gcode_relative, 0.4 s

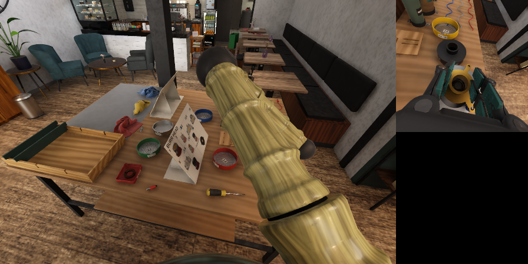R 585 -659 180, 54 -46 -71, -65 -76 0, 42. Base. Head -16 40. Camera 132 -24 818, 74 -21 -64, -27 -96 0

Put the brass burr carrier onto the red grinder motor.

G91 G1 X0.8 Y2.5 Z0.2 A0.0 B0.0 C0.0 S32.6
